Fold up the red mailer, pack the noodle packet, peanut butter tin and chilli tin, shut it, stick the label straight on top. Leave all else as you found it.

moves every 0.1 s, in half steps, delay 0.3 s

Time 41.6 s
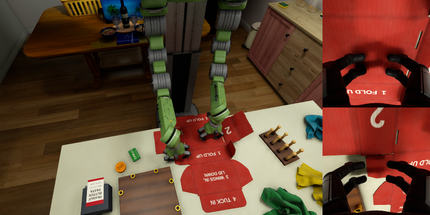C552 R518728340519598503597481514043t518470630i518530630m482529630r482470630e497660413 L567733372498600499599502513043t519529630i518470630m482470630r482529630e581673448

hold
L501542504i500498503m500498502r500505505
L501540504
Lt500502505
hold
Lt500503505m500497502r500506505
Lt500503506i500497503
R501506494
R503516493 L501538504
R503528493498500502500
R503530493 Lr500507505
R503524493 L501538506t500504505
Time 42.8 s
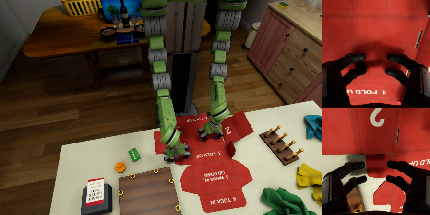C552 R518728340519598503597481514043t518470630i518530630m482529630r482470630e497660413 L567733372498600499599502513043t518529631i518471631m482470631r482529630e581673448

R507514495 Li500496502m500497501
R514508498
R512502500
R508500499500500500500 Lr500507505
R508496499t500501500i500498499m500498499r500503499
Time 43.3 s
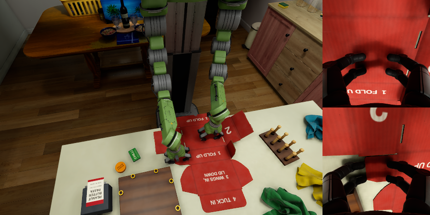C552 R519733339518598502597482514044t518470630i518530630m482529630r482470630e498661413 L567733372498600499599502513043t519529631i518471631m482470631r482529631e581673448

R508488499t500504499i500494498m500494498r500506498 Lr500508505
R510480498r500507498
R512476500t500505498i500495499m500495499r500508498 Lt500504504i500495501
R516474499503500493500 Lm500497500
R520472501504500485500t500504499i500500501m500500501r500506499
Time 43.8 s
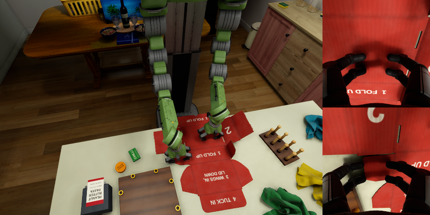C552 R520731339517599502598483514042t518468631i518526629m482526629r482469630e498661413 L567733372499600499599501513043t519530631i518471631m482470631r482530631e581673448

R525470502503500481500t500502499i500502501m500502501r500504499 L503538506
R529470503503500483500i500503501m500503501r500503500
R535472504504498485500t500501500m500503501r500502500 Lm500499501
R541474505504498487500i500502501m500503501 Lm500500501
R552480506 Lt499503504
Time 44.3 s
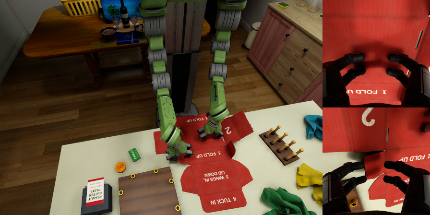C552 R522722340526597502596474513040t518469630i518524629m482524629r482470630e497659414 L566733372499600499599501513045t519531631i518469630m482468631r482530630e581673448

R560488506i500502500r500503500
R568502507t500503501 Li500497502m500501501
R568518507t500501502m500501500 L503538506503500506500m500501500
R564538508i500501500r500498502 Lt500503504i500498502m500502500r500507504
R554556505m500501500
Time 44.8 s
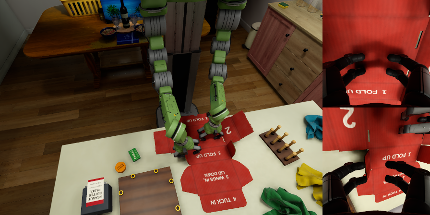C552 R533714341532595504594468514040t518471628i518527630m482527630r482472628e500658414 L566733372499600499599501513045t518530631i518469631m482468631r482530631e581673448

R537564502t500498501i500502501m500502501r500495503 Lt500503504m500502500
R520560499t500498500 Li500499502r500508505
R510554498500500500500m500502500
R506542497498502502500i500501500e504524501 Lr500507505e505510505
R504524497e503522504 Le505508505
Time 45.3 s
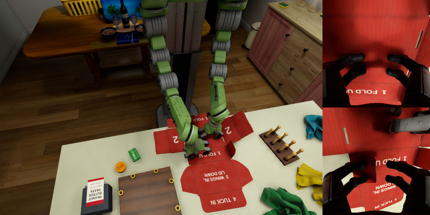C552 R546724343532595505594468514042t518471630i518529631m482529631r482471630e506660414 L566733372498600499599502514046t518530630i518469631m482470631r482531630e581673448

R502508498e501512504 Lt500502504i500499502
R496474499r500498501e496496503
R489436498502500502500t500500502r500498501e494488503 Li500500502e505514507
R475410496501500506500t500500501
R462410502500500510500
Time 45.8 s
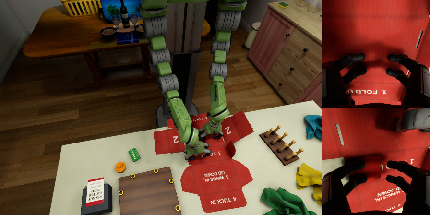C552 R547730343530595504594469513044t518470630i518530631m482530630r482471630e507663414 L566733372499600499599502513045t518530630i518469631m482470631r482531630e581673448

R448436529500500510500
R439470563499498508500r500501500
R437502585501498508500 Lt500502503i500501501r500506505
R440516593 L503538508
R444530594503500506500 Lt500501503
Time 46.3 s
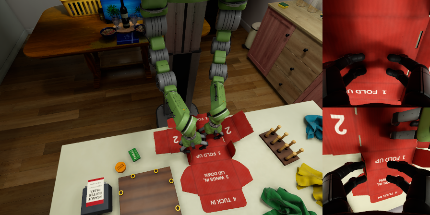C552 R537711347525597502596475513044t518470631i518530631m482530630r482469631e504661417 L566733372498600499599502513045t518530630i518469631m482470631r482531630e581673448

R448540594503500506500
R453546595503500506500 Li500501502
R455548595503500506500 Lr500506506
R455546595 Li500502502
R456544590501500504500
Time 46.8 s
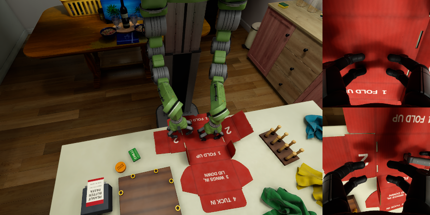C552 R522717372521598502597479514044t518470631i518530631m482530630r482470631e496672441 L566733372499600499599502513045t518530630i518469630m482470631r482531630e581673448

R465536573501500504500
R476528551 Lr500505506
R490514524
Lt500500503
R501502496502500502500 L503540506i500503501
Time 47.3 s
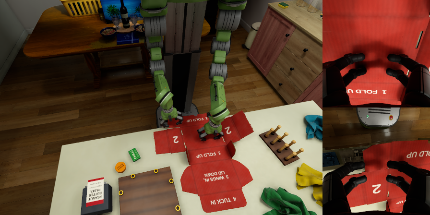C552 R512727394518598501597482514044t518470631i518530631m482530630r482470631e490678466 L566733372498600499599502513045t518530630i518469631m482471631r482531630e581673448

hold
hold
R501518496
R501530496
R502532498 Li500503501m500499500
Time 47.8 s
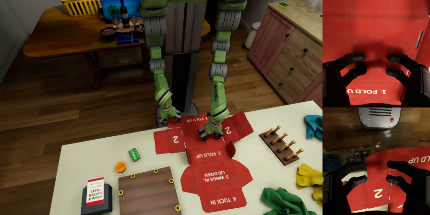C552 R511728397517598502598482513044t518470631i518530631m482530630r482470631e490679470 L566733372498600499599502514045t518530630i518469631m482471631r482530630e581673448

R504524497
R510514496
R513506496 Li500503501
R514502498
R510498496r500501500
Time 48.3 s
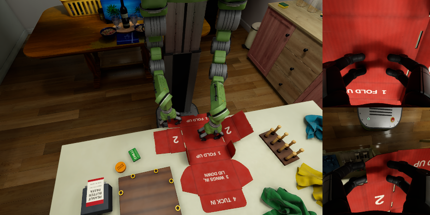C552 R511733397517598502598483513044t518470631i518530631m482530630r482470631e490680470 L566733372499600499599502514045t518530630i518469630m482470631r482530630e581673448

R510492496t500503499
R510486496r500503499
R512480496r500504499
R514476498t500504498
R516472497503500493500t500504499r500504500e501486496
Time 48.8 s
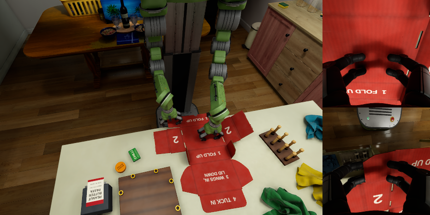C552 R512732397517598502598483513046t518468631i518530631m482530630r482467631e490680470 L566733372499600499599501514044t518530630i518470630m482470631r482530630e581673448

R514470498504500485500t500503499r500504500e499486496
R516470497503500483500e499488496 Le505518507
R520470497504500485500r500501500 Lr500506506
R528468497504498487500t501501500
R534468498502500489500t501500500
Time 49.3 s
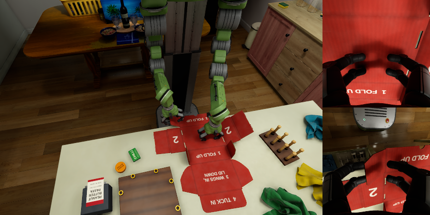C552 R515724397524597503596476513042t518471630i518530631m482530630r482472631e490678470 L567733372499600499599501514044t518530630i518470630m482470631r482530630e581672448

R545472501501500494500r500500499
R553480503t500499500r500499499
R559494504
R561510504r500499500
R559528502 Lm500501500r500507506
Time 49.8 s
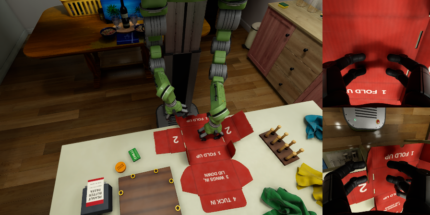C552 R524716398532595504594468513042t519472630i518530631m482530630r482471630e490676469 L567733372499600499599501514044t518530630i518470630m482470631r482530630e581674448

R551544500t500499501
R532556499
R518560497 Li500502502
R508552497500500500500t499500501
R506540497500500502500
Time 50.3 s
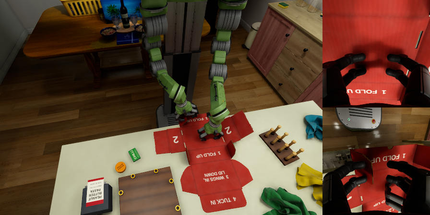C552 R537722400532595505594468513044t519470630i518530631m482530630r482471630e491679467 L567733372499600499599501514044t518530630i518470630m482470631r482530630e581673448

R503524495 Li500501502
R501506496500500502500
R495474495t500498501r500499501 Lm500499500
R489438494
R478412489499500504500
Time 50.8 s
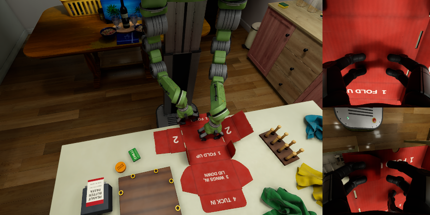C552 R539730401531595504594469513042t518471630i518530631m482530630r482471630e491682467 L566733372499600498599502514044t518530630i518471631m482471631r482530630e581673448

R465412485500500510500 Lt500500502
R453438461500500510500 Li500500501
R441472435501500508500t500501500e507464456 Le505514507
R434494418501500506500
R431506414501500506500
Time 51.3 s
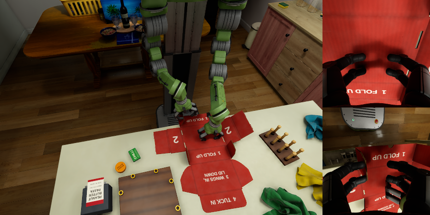C552 R533713399527596503595473513045t518469631i518530631m482530630r482470631e492677466 L566733372499600499599502514044t518530630i518471631m482470631r482530630e581673448

R430518418499500506500 Li500500502
R427530427499500506500 Lm500501500
R423542438499500506500
R420550444499500506500
R421556448 Lr500508506
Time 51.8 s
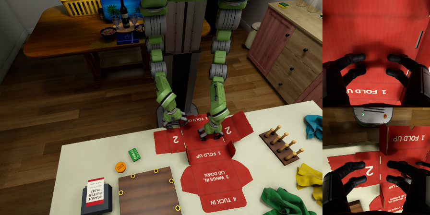C552 R515713380522597504596477514044t518470631i518530631m482530630r482470631e493671452 L567733372499600498599502514044t518530630i518470630m482470631r482530630e581674448

R425554451499502506500 Lt500501503
R441544459
R461530470499500504500 Li500499502
R479516483
R495506493498500502500 Lt500500503
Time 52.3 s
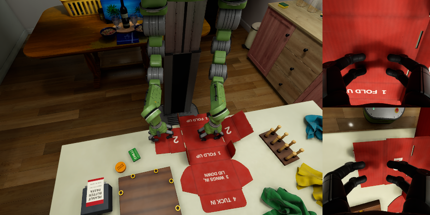C552 R495725367519598504597481513044t518470631i518530631m482530630r482470631e488672442 L566733372499600498599502514044t518530630i518470630m482470630r482530630e581674448

R501504496
hold
R503506495
R503516495
R503528495 Li500498502m500499500
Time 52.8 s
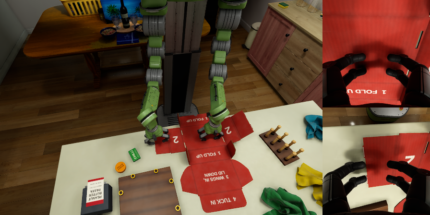C552 R491728365517598503598482514044t518470631i518530631m482530630r482470631e487673439 L566733372499600498599501514044t518530630i518470630m482470630r482530630e581674448

R503530495498500500500
R504524497
R510514498
R514508498 Li500498503r500508507
R514504498
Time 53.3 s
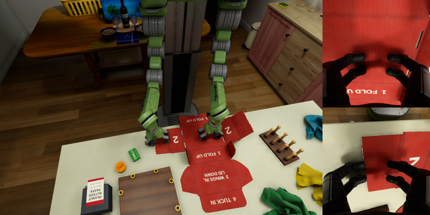C552 R491732365517598502598483514044t518470631i518530631m482530630r482470631e487674439 L567733372499600499599501514044t518530630i518470630m482470630r482530630e581674448

R510502498502500500500t500500501
R508496499r500503499
R508490499r500505499 Li500497503
R510482498
R512476498r500507498
